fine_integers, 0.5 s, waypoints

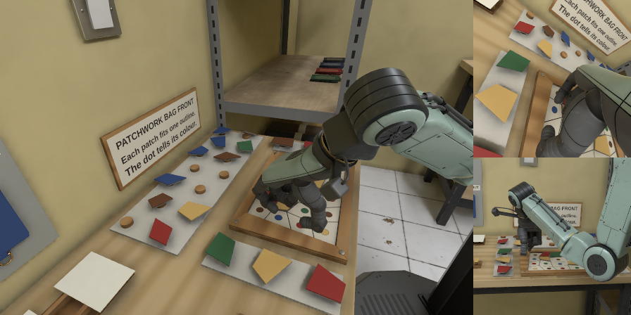R 519 61 31, -11 1 -99, 74 -67 -9, 29, tips 22 23 129, 22 90 131, 8 52 89, -13 49 79. Base. Camera 606 403 384, 2 -85 -53, -100 1 -4
51904,6067,3142,-28213,-12498,1531,2873,2154,2301,12888,2175,8956,13080,791,5212,8915,-1342,4856,7926,0,0,0

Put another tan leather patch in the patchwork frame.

56732,13767,1908,-28812,-10925,1054,2880,2148,2296,12888,2134,8964,13077,793,5213,8927,-1344,4868,7847,2,0,5
